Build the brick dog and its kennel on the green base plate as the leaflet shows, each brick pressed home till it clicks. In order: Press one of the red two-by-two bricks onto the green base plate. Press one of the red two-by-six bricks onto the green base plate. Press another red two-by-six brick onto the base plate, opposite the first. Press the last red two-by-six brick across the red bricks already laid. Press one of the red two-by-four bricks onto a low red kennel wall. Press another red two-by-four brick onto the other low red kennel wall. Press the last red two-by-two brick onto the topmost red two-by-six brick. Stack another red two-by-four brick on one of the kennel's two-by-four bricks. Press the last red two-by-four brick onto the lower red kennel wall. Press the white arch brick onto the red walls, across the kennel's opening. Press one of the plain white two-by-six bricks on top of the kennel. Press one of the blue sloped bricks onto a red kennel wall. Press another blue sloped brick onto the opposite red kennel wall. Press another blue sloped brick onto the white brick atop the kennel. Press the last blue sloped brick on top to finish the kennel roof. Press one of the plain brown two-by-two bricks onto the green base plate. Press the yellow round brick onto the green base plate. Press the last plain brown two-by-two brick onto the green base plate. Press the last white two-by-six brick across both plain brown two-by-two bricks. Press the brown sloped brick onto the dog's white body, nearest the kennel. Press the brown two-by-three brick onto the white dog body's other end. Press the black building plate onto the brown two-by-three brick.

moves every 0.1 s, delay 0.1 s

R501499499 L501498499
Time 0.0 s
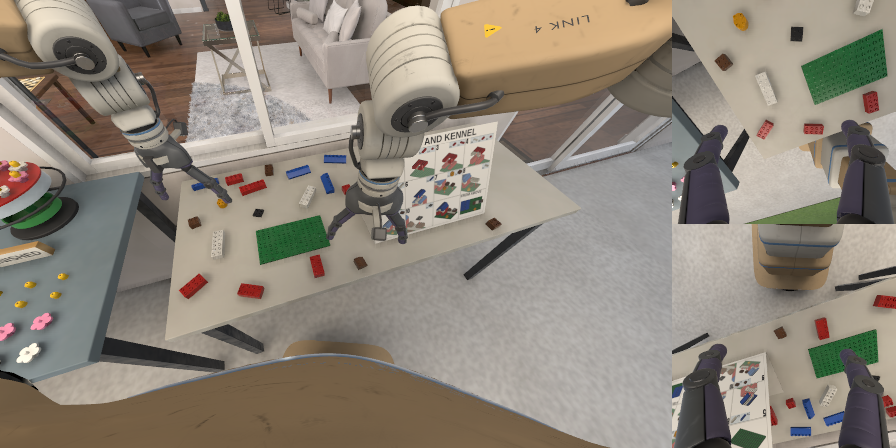C554 R515598314500600500400500507126t500426646i500574647e563510298 L418597340500600500600500494126t500575646i500426647e391511296 E504554

L498502497
L493509495
L488516493
L484521491
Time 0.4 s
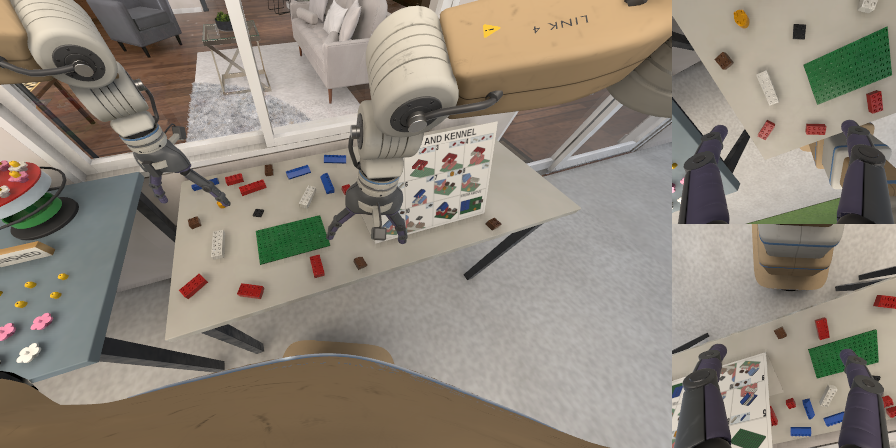C554 R515598314500600500400500507126t500426646i500574647e563510298 L416599340500600500600500494126t500575646i500426647e390512296 E504554

L480526490
L476531489
L475533488e482526493
L474533487
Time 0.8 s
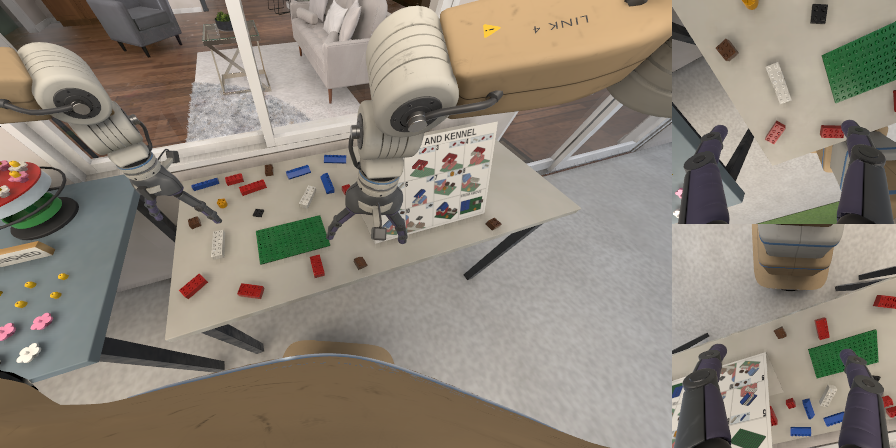C554 R515598314500600500400500507126t500426646i500574647e563510298 L407611336500600499600500494126t500575646i500426647e383519293 E504554

L476530488
L480526489e488521492
L483522491e490519493
L485517492
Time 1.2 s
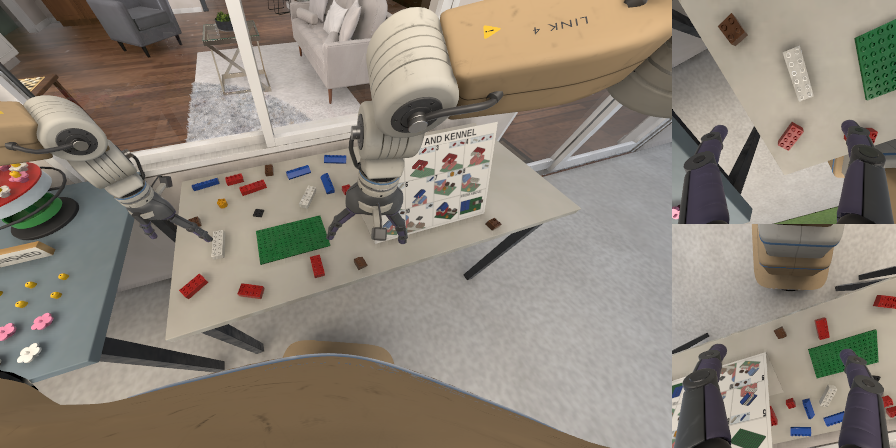C554 R515599314500600500400500507126t500426646i500574647e563510298 L397625331500600499600500494126t500575646i500426647e377529289 E504554

L490510494
hold
hold
hold
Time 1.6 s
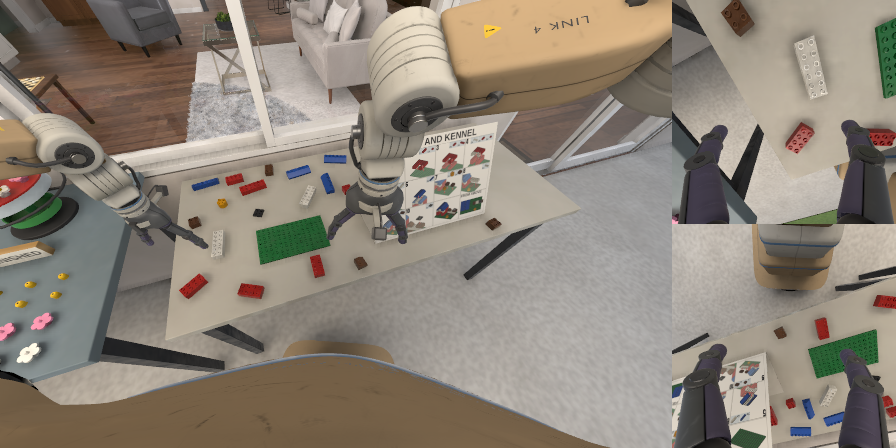C554 R515598314500600500400500506126t500426646i500574647e564510298 L392631329500600500600500494126t500575646i500426647e374532287 E504554

hold
hold
L502497499
L502497498
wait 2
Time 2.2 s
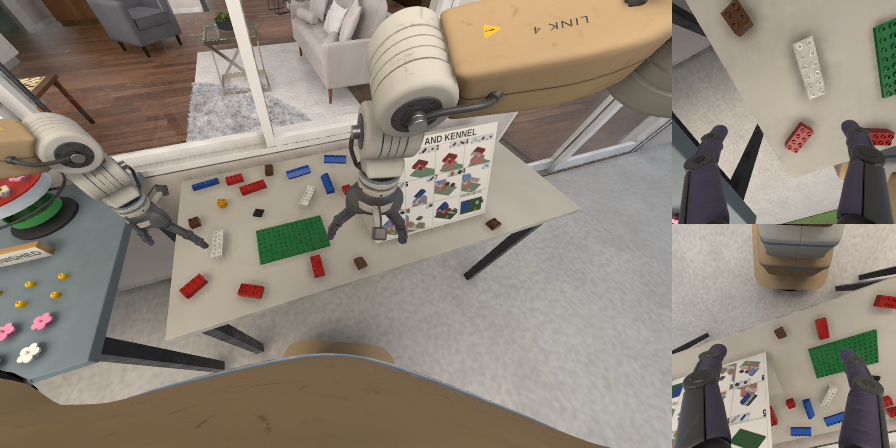C554 R515598314500600500400500507126t500426646i500574647e563510298 L393630329500600500600500494126t500575646i500426647e374532287 E504554

L501498499
B502497499
B506492498
B511485496
B516478494
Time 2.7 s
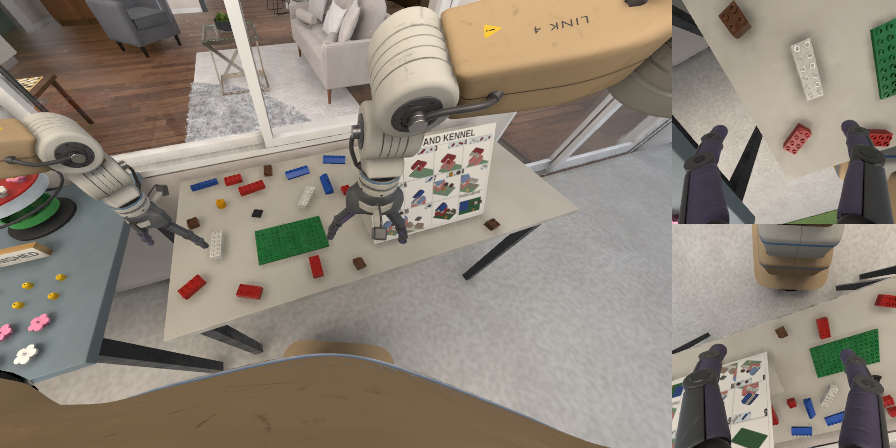C554 R515598315500600500400500506126t500426646i500574647e564510299 L393630330500600500600500494126t500575646i500426647e375532288 E504554

B520471492
L501498499 B525465490
B529459488
B531455487
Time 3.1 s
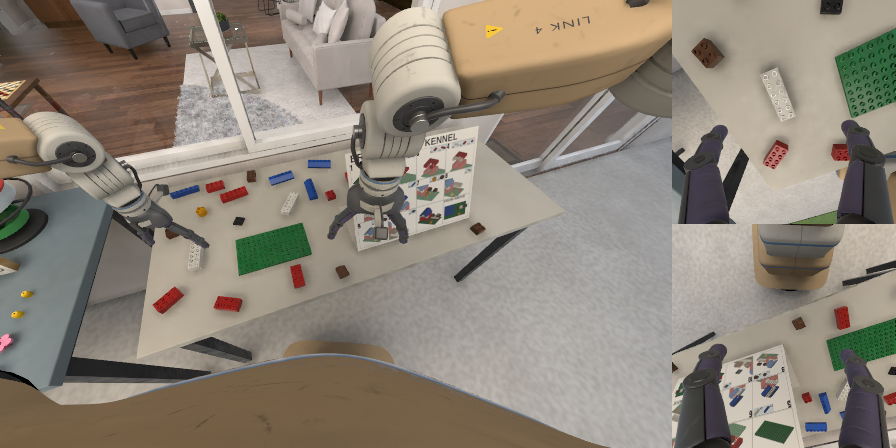C554 R516598315500600500400500507126t500426646i500574647e567510300 L393630330500600500600500494126t500575646i500426647e378532290 E504554

B534451486
B537448485
B538446485
B539444484
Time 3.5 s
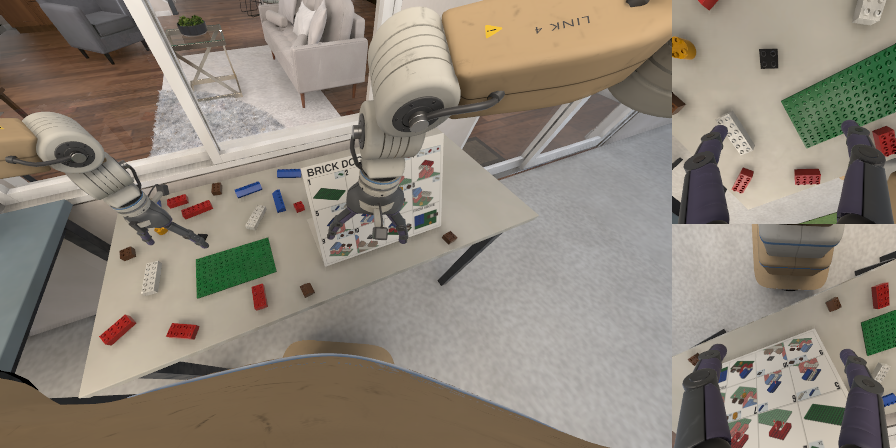C554 R515598315500600500400500507126t500426646i500574647e564510299 L393630330500600500600500494126t500575646i500426647e375532287 E504554

B541442484
B540443484
B538445484
B537448485
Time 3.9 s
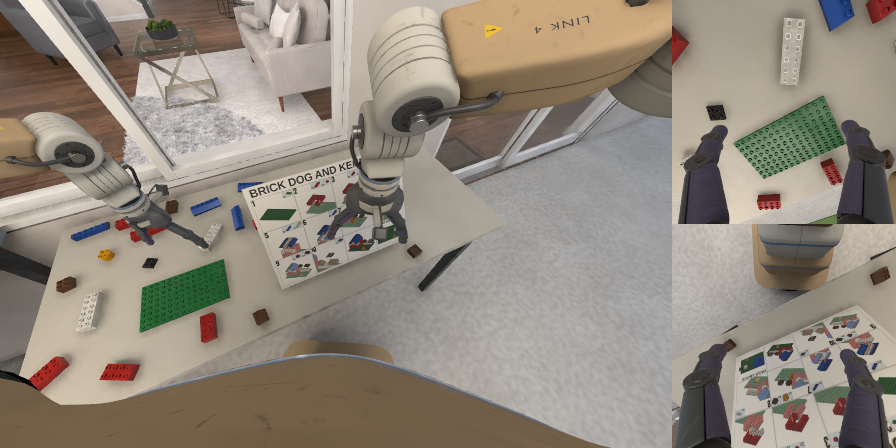C554 R515598314500600500400500507126t500426646i500574647e564510298 L393630329500600500600500494126t500575646i500426647e374532287 E504554

B536450486
B532455487
B528459489
B525464490
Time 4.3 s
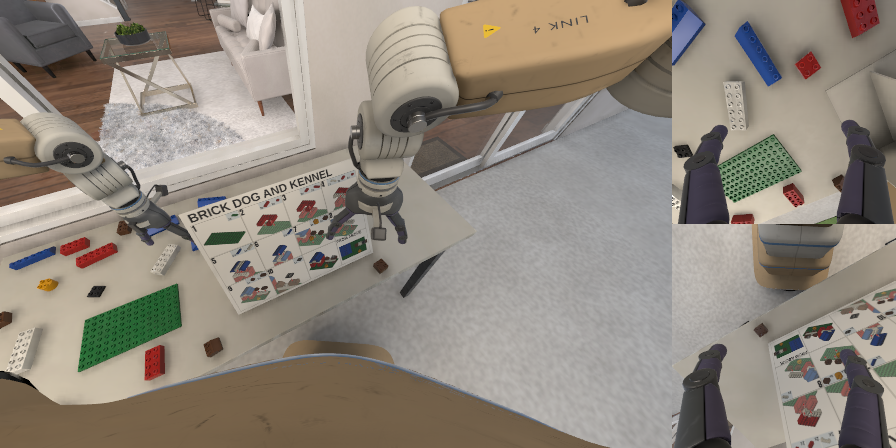C554 R515598314500600499400500507126t500426646i500574647e563510298 L392630329500600500600500494126t500575646i500426647e374532286 E504554

B521471492
B516478494
B511484495
B506491497
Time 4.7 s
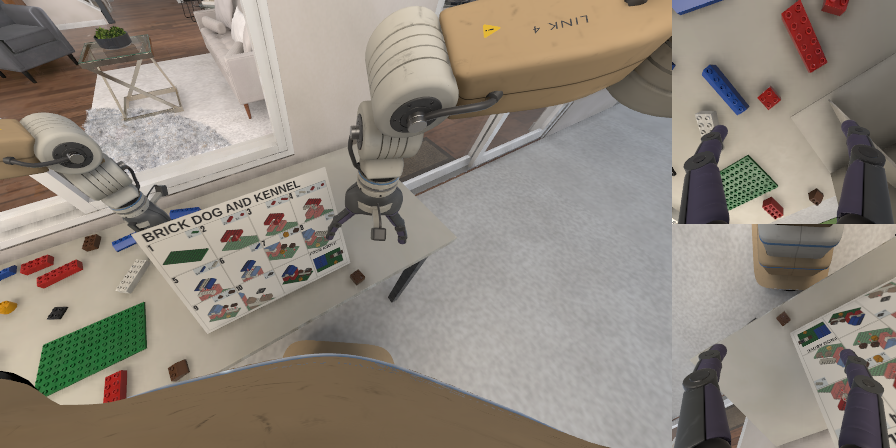C554 R514598314500600500400500506126t500426646i500574647e562510298 L392630329500600500600500494126t500575646i500426647e373532286 E504554

hold
hold
hold
hold
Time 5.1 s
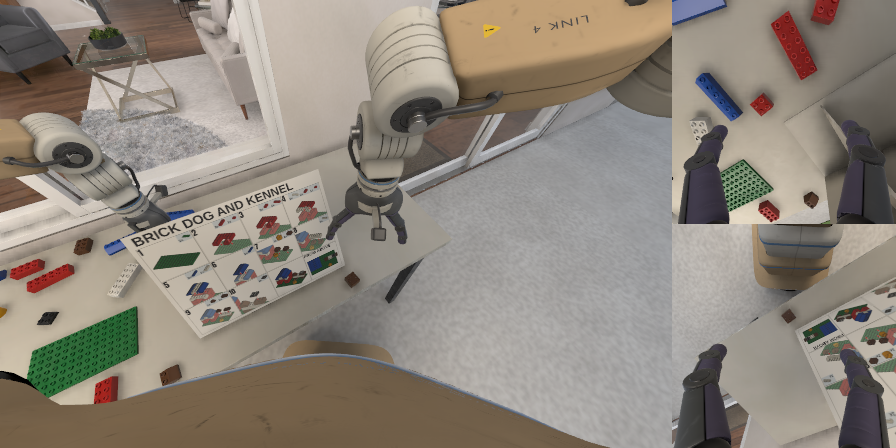C554 R515598314500600500400500506126t500426646i500574647e563510298 L392630329500600500600500494126t500575646i500426647e373532286 E504554

hold
hold
hold
E501500
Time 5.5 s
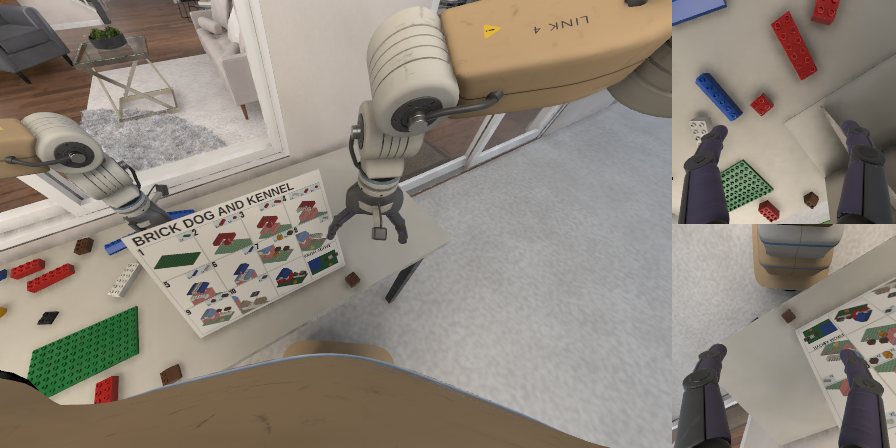C554 R515598314500600500400500506126t500426646i500574647e563510298 L393630329500600500600500494126t500575646i500426647e374532287 E504554

E516497
E544493
E578487
E603483
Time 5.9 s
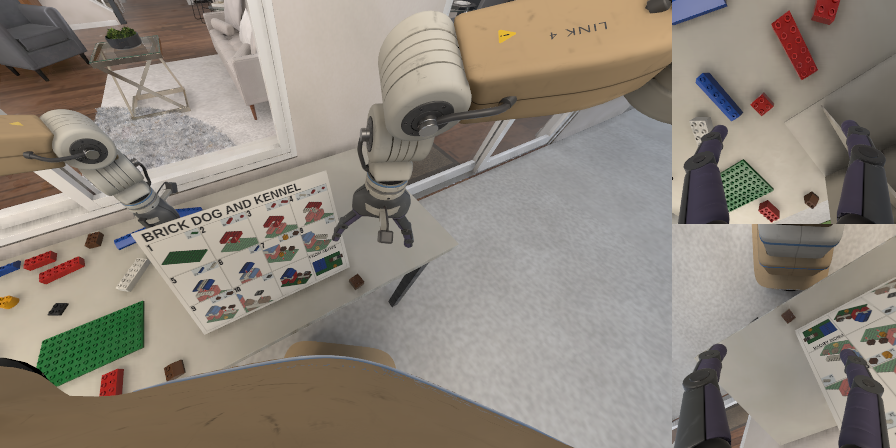C553 R520599313500600500401500513126t500426646i500574647e567510294 L399631336500600500599500487126t500575646i500426647e378532295 E507554

E613482
E604483
E577488
hold
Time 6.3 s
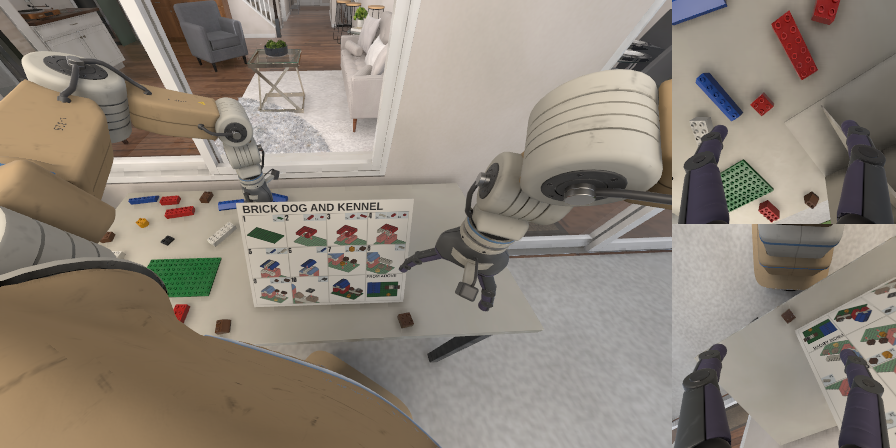C549 R552600295500600500416500555126t500426646i500574647e586511257 L453632369500600500584500445126t500575646i500426647e416533341 E533549

hold
hold
hold
hold
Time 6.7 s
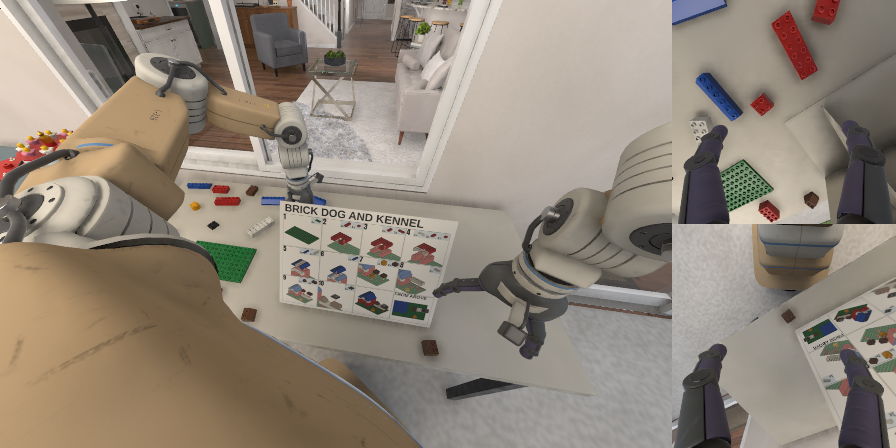C548 R561600286500600500426500567126t500426646i500574647e589512243 L474632374500600500575500433126t500575646i500426647e433534352 E542548

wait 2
L495505502500489500500t500489500i500511500
L489511505500478500500t500488500i500512500
L486515507501472500500t500489500i500511500
L485516508501470500500t500492499i500510499
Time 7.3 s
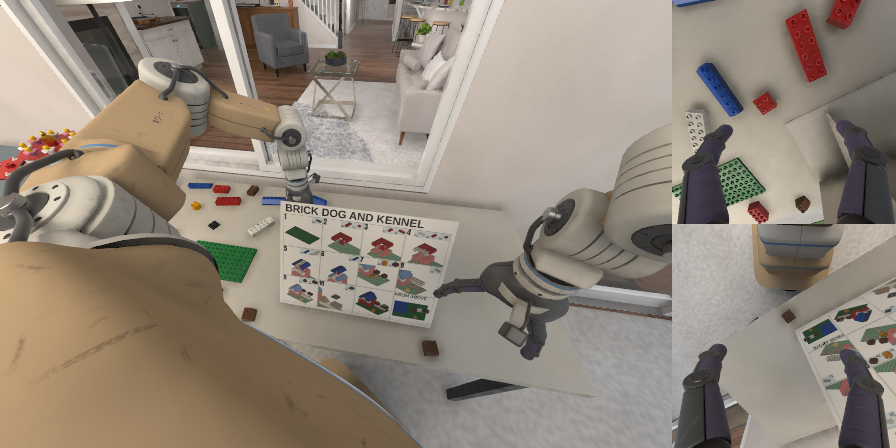C548 R561600286500600500426500567126t500426646i500574647e589512243 L473634375500600499581500442120t500569647i500432647e432536352 E542548

L485515508501471500500t500494500i500511500
L488513507501475500500t500494500i500511500
L492507503501485500500t500494500i500512500
L497501500t500493500i500512500
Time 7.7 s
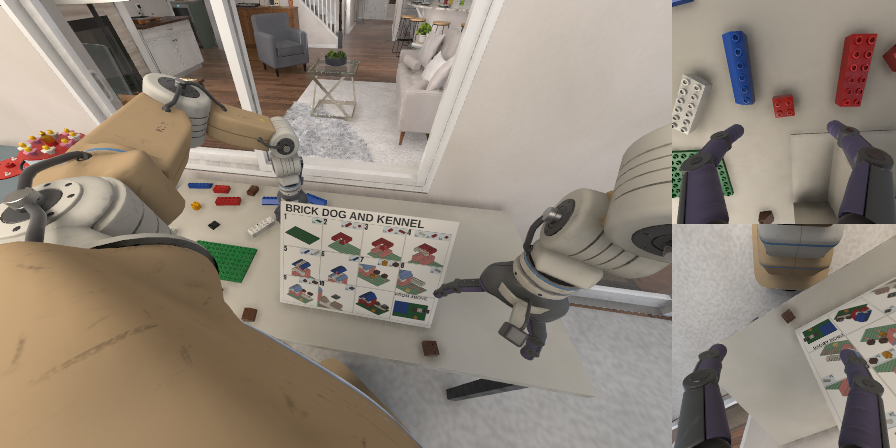C548 R561600286500600500426500567126t500426646i500574647e589512243 L466642379500600500599500486094t500557646i500447647e431541351 E542548

Lt500493500i500512500
L500498498500500500500t500492500i500512500
Lt500492500i500512500
L500498499t500492500i500505500
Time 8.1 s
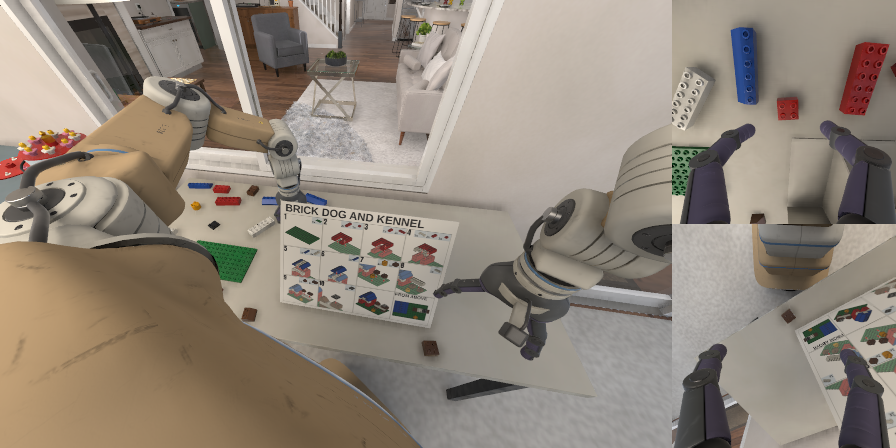C548 R561600286500600500426500567126t500426646i500574647e589512243 L465643379500600500600500490072t500549646i500461647e430541351 E542548

Lt500492500i500505500
Lt500490500
Lt500497500i500506499
Lt500487497i500522494
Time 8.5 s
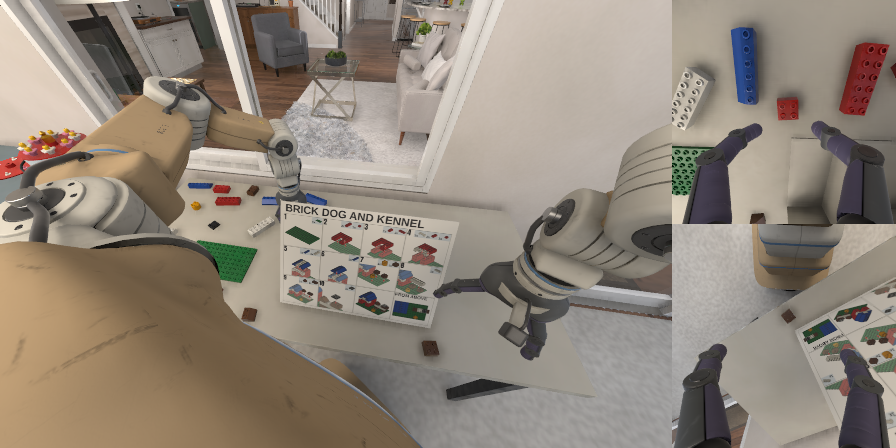C548 R561600286500600500426500567126t500426646i500574647e589512243 L465643379500600500600500490056t500540646i500467647e430541351 E542548

Lt500496499i500505499
Lt500486497i500515496
Lt500501502i500488503
hold
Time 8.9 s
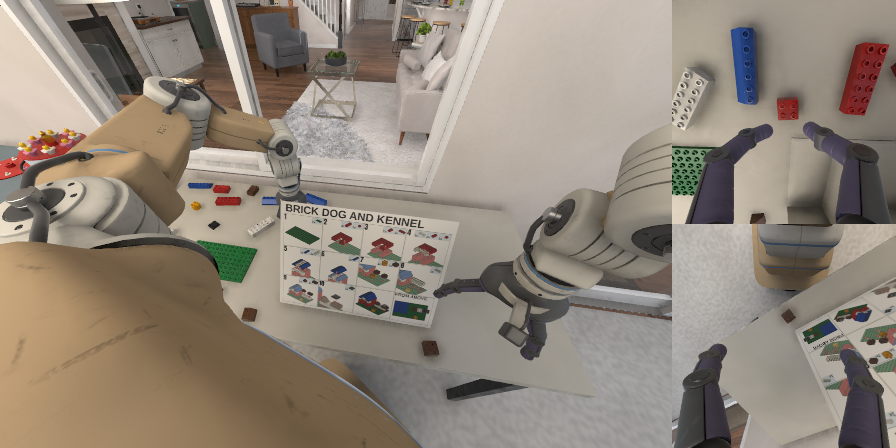C548 R561600286500600500426500567126t500426646i500574647e589512243 L465643379500600500600500490033t500529645i500480644e430541351 E542548

Lt500506502
hold
Li500498500
hold
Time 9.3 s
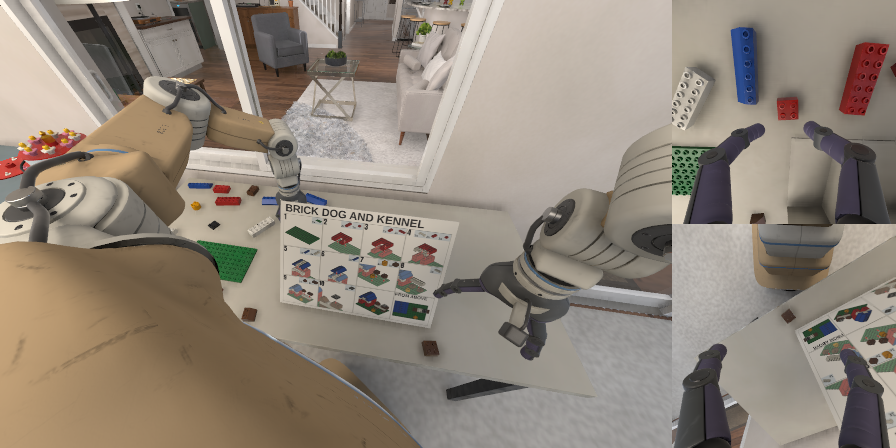C548 R561600286500600500426500567126t500426646i500574647e589512243 L465643379500600500600500490046t500531646i500469647e430541351 E542548

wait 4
L501499499
L503506500
L504514501500499500500
L504519502
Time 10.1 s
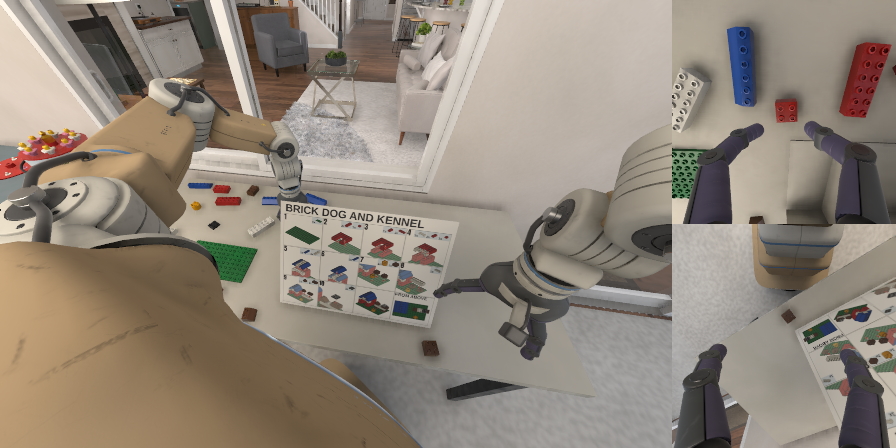C548 R561600286500600500426500567126t500426646i500574647e589512243 L466644380500600500600500490046t500531646i500469647e432542351 E542548

L502520501501499500500
L501517499
L500512498t500495500i500505500
L500505498
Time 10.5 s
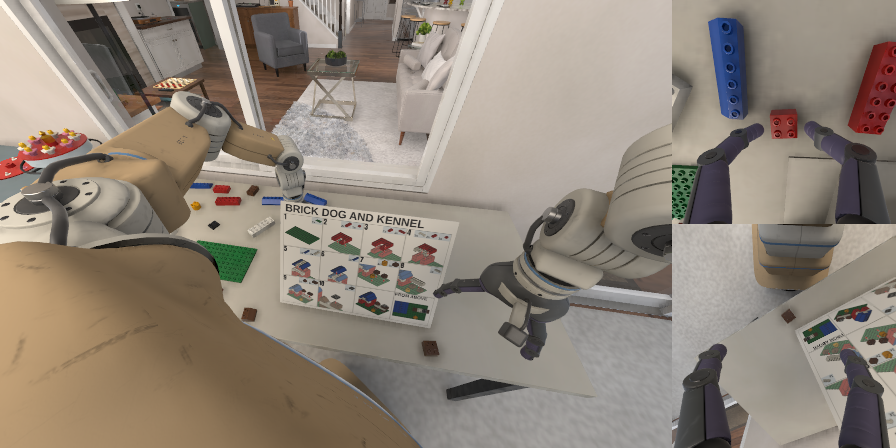C548 R561600286500600500426500567126t500426646i500574647e589512243 L467653381500600500600500492046t500531646i500469647e436547352 E542548

Lt500494500i500505500
Lt500494500i500505500
Lt500494500i500505500
Lt500494500i500505500
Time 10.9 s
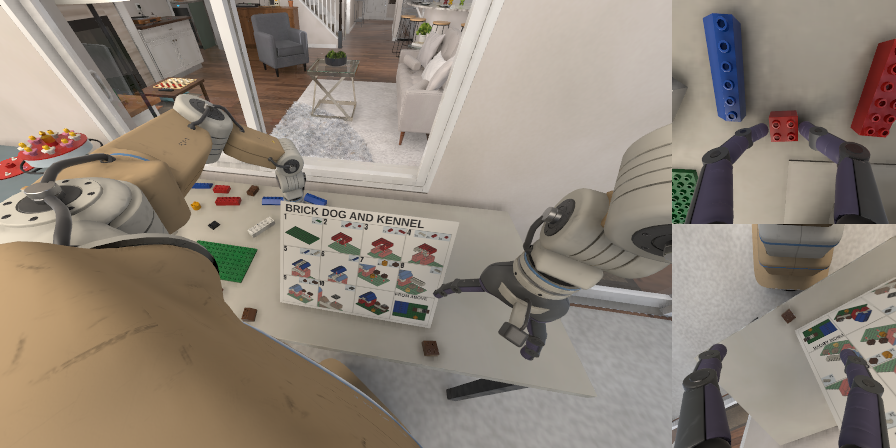C548 R561600286500600500426500567126t500426646i500574647e589512243 L467655380500600500600500492032t500524646i500475647e436548352 E542548

Lt500494500i500505500
Lt500489496i500516495
Lt500478490i500532485
Lt500470484i500544474
L500497499t500472485
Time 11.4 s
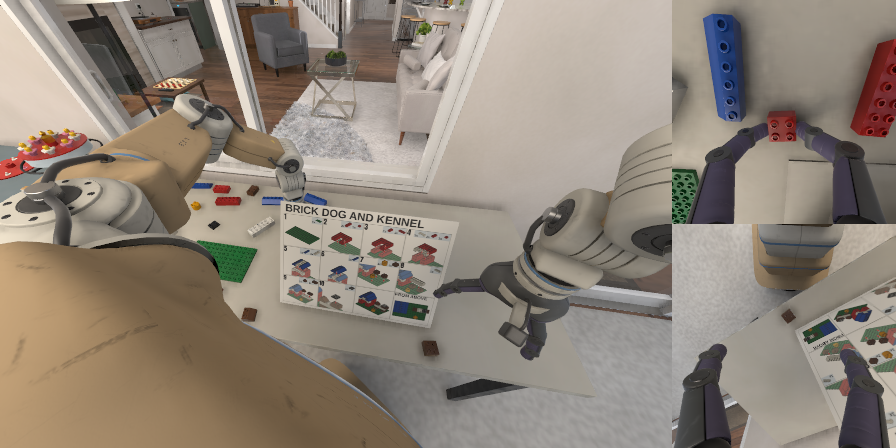C548 R561600286500600500426500567126t500426646i500574647e589512243 L467655380500600500600500492027t500520646i500477647e436548352 E542548

L500490499t500471485i500544475
L498482498500499500500
L487480497500493500500
L474482495500485500500
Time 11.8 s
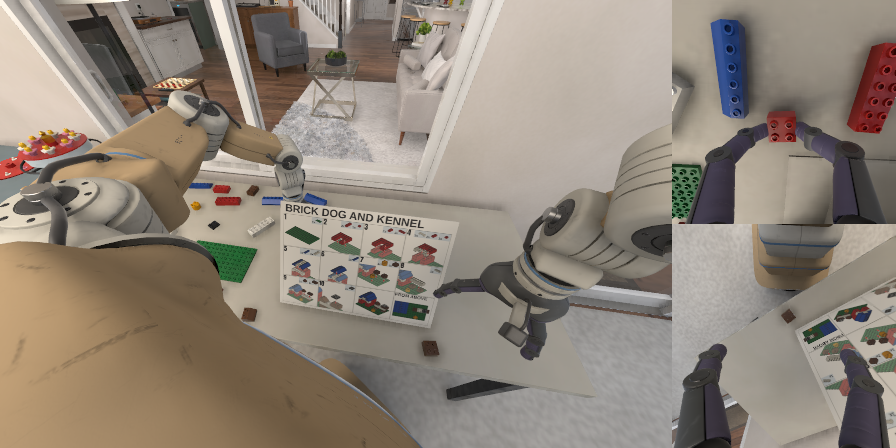C548 R561600286500600499426500567126t500426646i500574647e589512243 L467653381500600501600500492025t500519645i500478646e435546352 E542548

L462489492500478500500
L456495487499472500500
L457498478499470500500
L459499469500469500500
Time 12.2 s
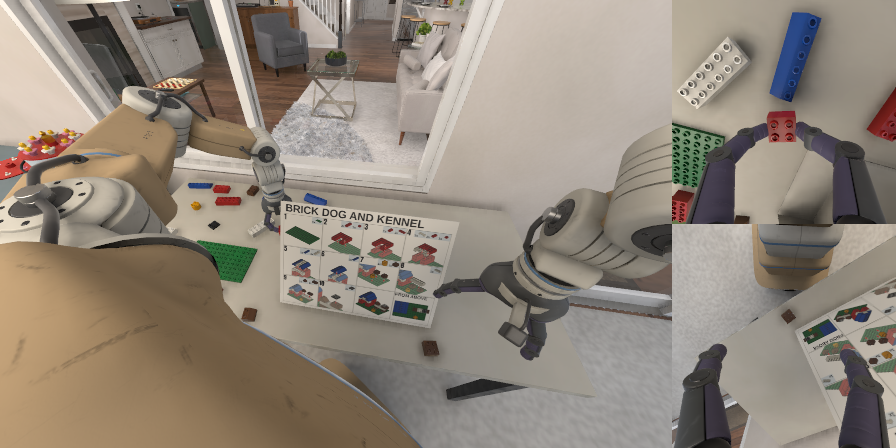C548 R561600286500600500426500567126t500426646i500574647e589512243 L452647377500600500597500524025t500519645i500478646e420544347 E542548

L462499463500469500500
L465498462500470500500
L466498462500470500500
L465499461499469500500
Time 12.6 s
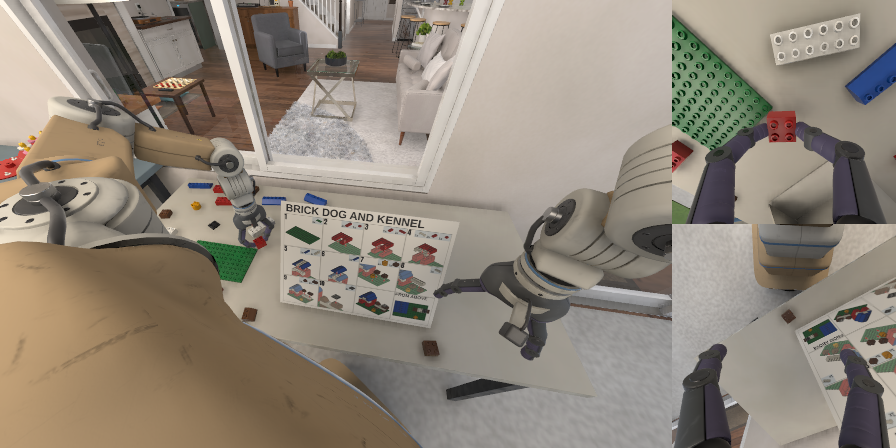C548 R561600286500600499426500567126t500426646i500574647e590512243 L435647363500600501576499565025t500519645i500478646e401543336 E542548

L467499463499471500500e472500466
L472499468500475500500
L477499473500479500500
L479500477499482500500
